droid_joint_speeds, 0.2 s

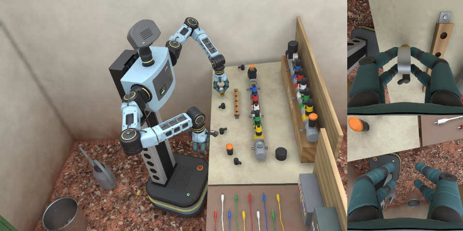R joints 100 67 -101 121 -88 86 -44, 406 -252 216, 0 0 -100, 12 -99 0, 35, tips 18 -25 131, 19 26 131, -19 25 131, -19 -25 131. L joints 65 96 -97 131 -111 65 57, 295 360 76, 0 0 -100, 96 29 0, 13, tips 19 13 130, 19 -16 130, -19 -15 131, -19 14 130. Torso joints 731. Base. Camera 902 -1130 1380, -42 61 -67, 89 40 -20

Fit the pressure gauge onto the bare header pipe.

[0.00, -0.01, 0.00, -0.01, 0.00, 0.00, 0.00, 0.69, 0.000, 0.000, 0.000, 0.000, 0.000, 0.000, 0.000, 0.000, 0.000, 0.000, 0.000, 0.000, 0.27, -0.30, 0.41, -0.59, 0.55, 0.46, -0.45, 1.00, 0.000, 0.000, 0.000, 0.000, 0.000, 0.000, 0.000, 0.000, 0.000, 0.000, 0.000, 0.000, 0.000, 0.000, 0.000, 0.00]
